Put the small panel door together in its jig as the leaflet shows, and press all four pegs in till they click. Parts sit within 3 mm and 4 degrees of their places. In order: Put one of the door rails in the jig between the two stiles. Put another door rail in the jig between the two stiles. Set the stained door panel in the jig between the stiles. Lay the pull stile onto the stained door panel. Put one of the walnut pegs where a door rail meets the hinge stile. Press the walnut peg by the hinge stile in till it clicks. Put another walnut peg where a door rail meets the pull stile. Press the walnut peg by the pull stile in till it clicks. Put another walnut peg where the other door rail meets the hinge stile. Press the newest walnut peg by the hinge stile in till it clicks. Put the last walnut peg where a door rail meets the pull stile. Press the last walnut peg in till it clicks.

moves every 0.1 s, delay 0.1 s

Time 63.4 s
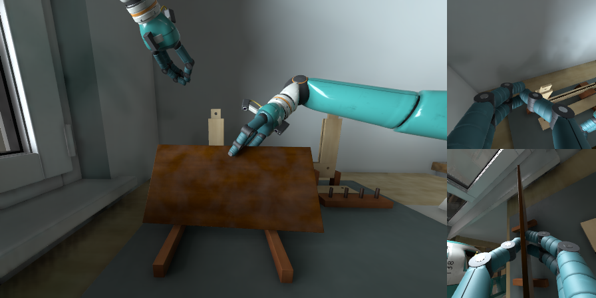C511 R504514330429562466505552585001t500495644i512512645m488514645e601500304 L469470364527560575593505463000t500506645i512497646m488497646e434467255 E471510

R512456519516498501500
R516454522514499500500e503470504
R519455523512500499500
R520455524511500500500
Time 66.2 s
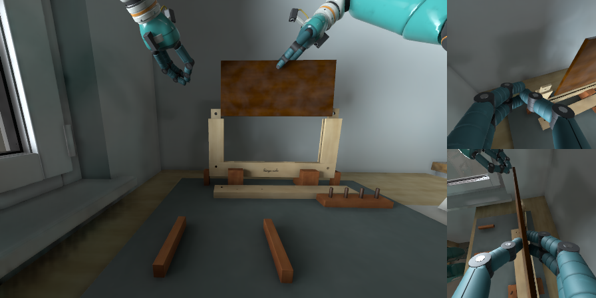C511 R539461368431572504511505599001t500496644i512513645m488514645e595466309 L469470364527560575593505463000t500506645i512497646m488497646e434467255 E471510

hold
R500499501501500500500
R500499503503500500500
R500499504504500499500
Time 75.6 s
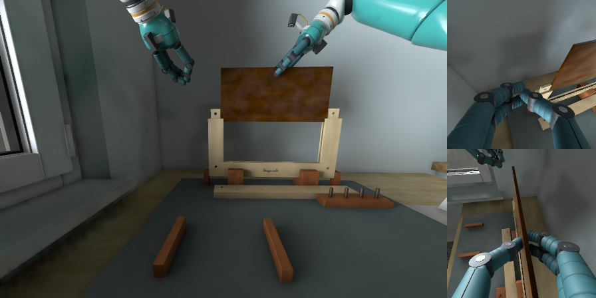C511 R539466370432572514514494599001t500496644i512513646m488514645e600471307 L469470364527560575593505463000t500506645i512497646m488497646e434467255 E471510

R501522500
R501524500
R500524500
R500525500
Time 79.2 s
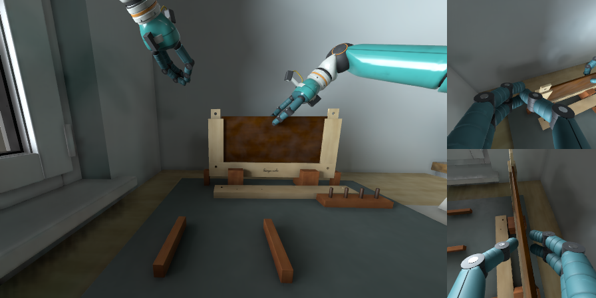C511 R539501371432572514514494599023t500482645i512522647m488523646e611486301 L469470364527560575593505463000t500506645i512497646m488497646e434468255 E471510

Ri500499500
Rt500499500
hold
hold
R501492500
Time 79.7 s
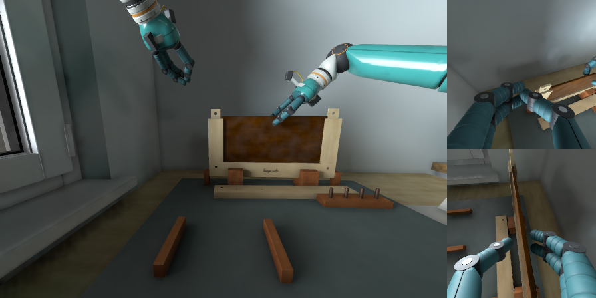C511 R539501371432572514514494599025t500478645i512521647m488521647e611486301 L469470364527560575593505463000t500506645i512497646m488497646e434468255 E471510

R503484500500500499500t500495500i500504500m500504500
R504475499502500495500t500487500i500513500m500513500
R504472498504499492500t500486500i500514500m500514500
R503478496507495491500i500511500
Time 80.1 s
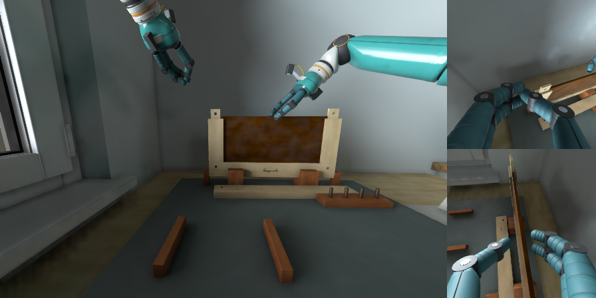C511 R541493371435575515513491599039t500471645i512527647m488528647e609481302 L469470364527560575593505463000t500506645i512497646m488497646e434467255 E471510

R501489494509490490500
R501494490511487490500
R501496486511487491500
R500497483510487492500
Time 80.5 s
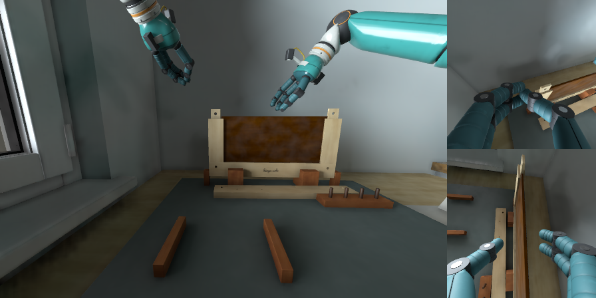C511 R542489367444581518496476597054t500464645i512535647m488535647e610477301 L469470364527560575593505463000t500506645i512497646m488497646e434467255 E471510

R500498482510486492500
R500498482510485492500
R500499483509485492500
R500499484509486492500
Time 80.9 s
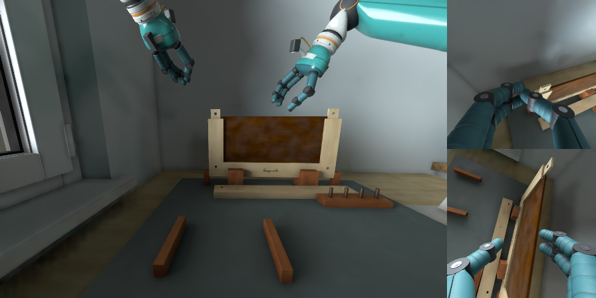C511 R542488359450585520473463589054t500464645i512535647m488535647e614475298 L469470364527560575593505463000t500506645i512497646m488497646e434467255 E471510

R500501485508486492500
R500503486508485492500
R500505486508485491500
R500506486508485491500
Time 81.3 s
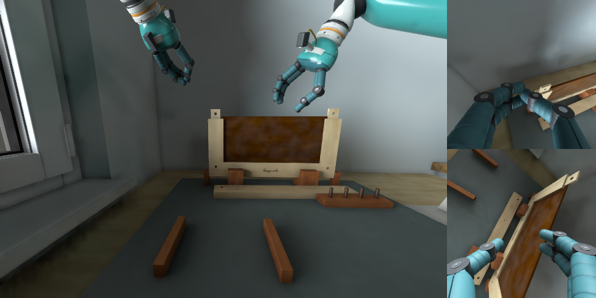C511 R542488354456587521453458577054t500464645i512535647m488535647e615474297 L469470364527560575593505463000t500506645i512497646m488497646e434467255 E471510

R500508486508485492500
R500509487507485492500
R500510488507485491500
R500511490506484491500
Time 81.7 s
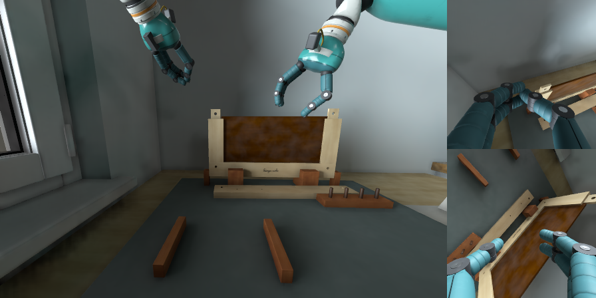C511 R542492348462590522432457559054t500464645i512535647m488535647e618473294 L469470364527560575593505463000t500506645i512497646m488497646e434467255 E471510

R500511492506484491500
R500511494506484491500
R500510496506484491500
R500510499505485491500
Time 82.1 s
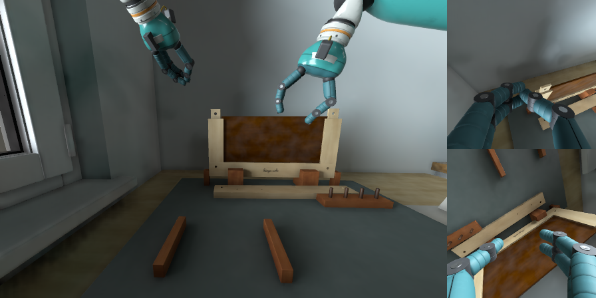C511 R542497344469592523414463536054t500464645i512535647m488535647e618473294 L469470364527560575593505463000t500506645i512497646m488497646e434467255 E471510

R499510500505485491500
R499511500505484491500
R500512500504484491500
R500511500504484491500
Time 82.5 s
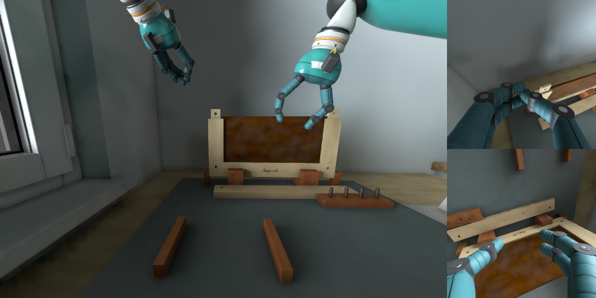C511 R542501344476594525404473512054t500464645i512535647m488535647e617474296 L469470364527560575593505463000t500506645i512497646m488497646e434467255 E471510

R499511500504484490500
R499512500504484490500
R500513500503484491500
R500513500503484491500
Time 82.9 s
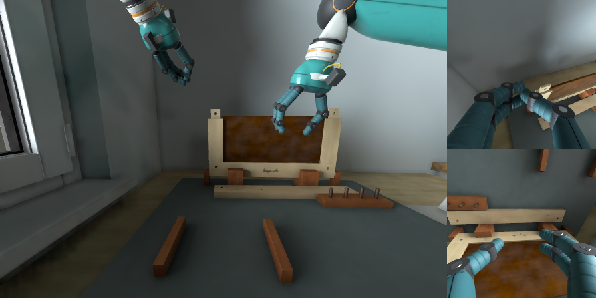C511 R542507344485595526402489484054t500464645i512535647m488535647e614477298 L469470364527560575593505463000t500506645i512497646m488497646e434467255 E471510

R499513499503483491500
R499513500502483490500
R500512500502484490500
R500512500502484491500
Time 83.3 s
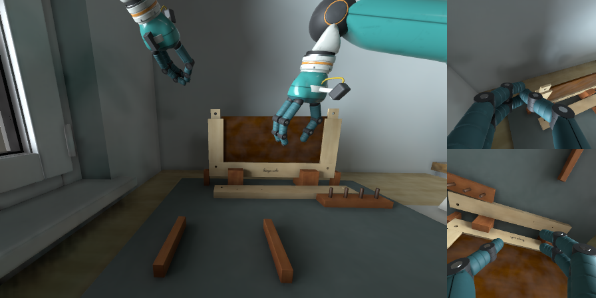C511 R542513344492596526409504459054t500464645i512535647m488535647e612479300 L469470364527560575593505463000t500506645i512497646m488497646e434467255 E471510

R499513500501484491500
R499513500501483491500
R500513501501483492500
R500512503500483493500
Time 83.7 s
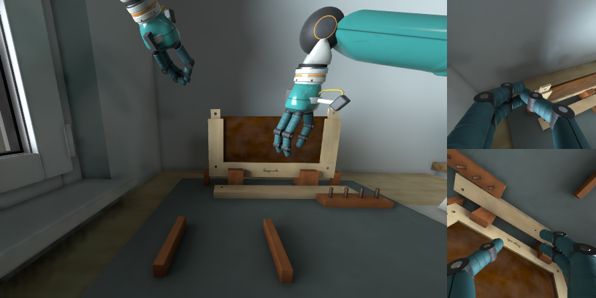C511 R542518344498596527421515441054t500464645i512535647m488535647e611481301 L469470364527560575593505463000t500506645i512497646m488497646e434467255 E471510

R500513504500482494500
R500513504500482495500
R500513505500482495500
R500513505500482495500
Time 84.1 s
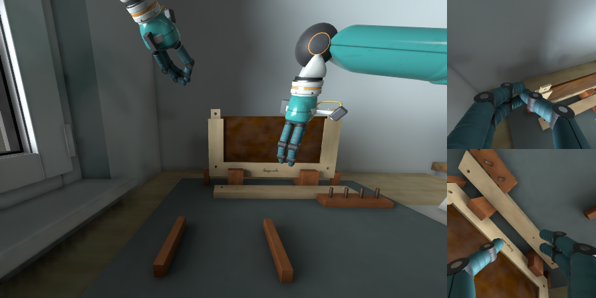C511 R542524346499596527444522420054t500464645i512535647m488535647e610483301 L469470364527560575593505463000t500506645i512497646m488497646e434467255 E471510

R500513506500482495500
R501512506500482494500
R501513506500482495500
R500514506500481495500
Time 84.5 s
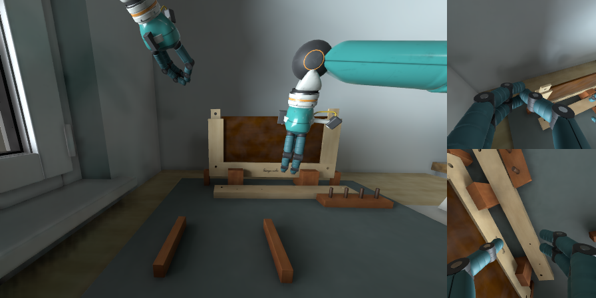C511 R542530348500596527470526408054t500464645i512535647m488535647e610484301 L469470364527560575593505463000t500506645i512497646m488497646e434467255 E471510

R500516506500482495500
R500520508500485496500
R500523509500488497500
R501521508501493498500
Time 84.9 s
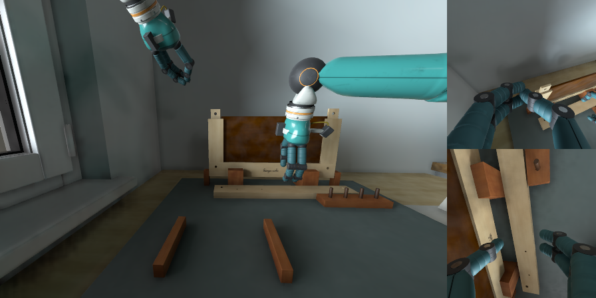C511 R542536351500596527493527404054t500464645i512535647m488535647e609487302 L469470364527560575593505463000t500506645i512497646m488497646e434467255 E471510

R500516506
R500509504500500500500
hold
hold
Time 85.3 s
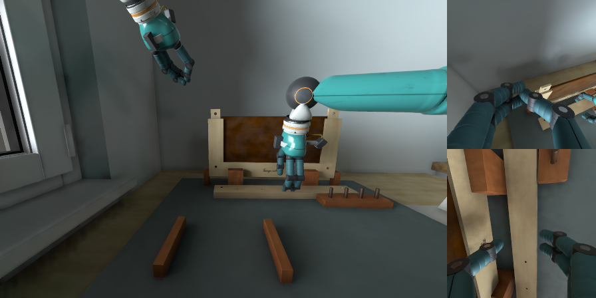C511 R542543354500596527500527404054t500464645i512535647m488535647e608490302 L469470364527560575593505463000t500506645i512497646m488497646e434467255 E471510

hold
R501505501498500500500
R502511502496500500500
R502514502
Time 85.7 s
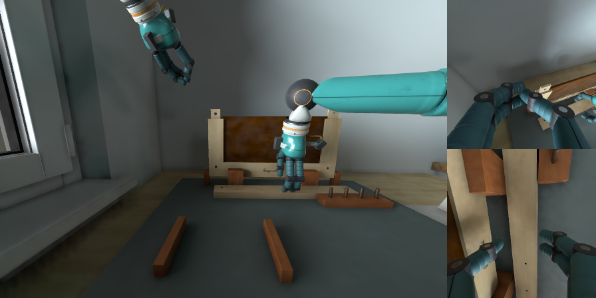C511 R543546354500597524500524403054t500464645i512535647m488535647e608491302 L469470364527560575593505463000t500506645i512497646m488497646e434467255 E471510

R501513501498500500500
R500510500
R500507500
hold
